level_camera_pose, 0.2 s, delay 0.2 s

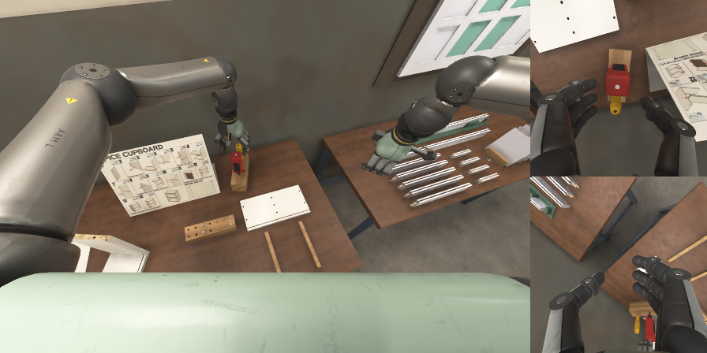R 352 491 377, 7 97 25, -43 26 -87, 40, tips 0 -29 145, 23 28 146, 0 28 146, -23 28 146. L -125 595 517, -1 100 0, -100 -1 2, 63, tips 0 41 145, 23 -39 147, 0 -39 147, -23 -39 147. Base. Head 0 57. Camera 857, 0 84 54, 100 0 0
R588623344507597525457526413040t500500500i500500500m500500500r500500500 L469649379499600500400499502063t500500500i500500500m500500500r500500500 B500500500 E500500

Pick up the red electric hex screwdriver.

Ri500501500m500501500r500501500 L469651379499600500400499501063
